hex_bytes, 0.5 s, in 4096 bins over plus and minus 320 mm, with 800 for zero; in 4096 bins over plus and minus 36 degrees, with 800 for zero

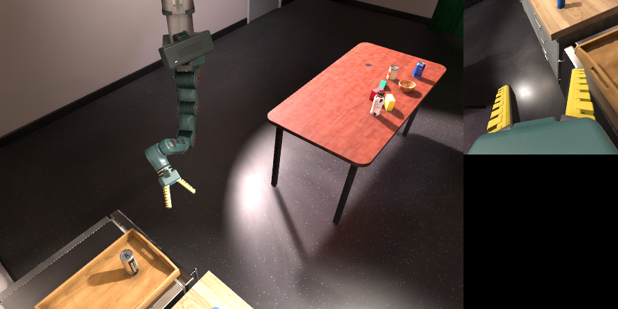R -232 1136 903, 49 65 -59, -77 0 -64, 92. Base. Camera 1437, -1 69 72, 100 2 0

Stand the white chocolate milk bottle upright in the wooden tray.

8008008008008008000015F3A749D5
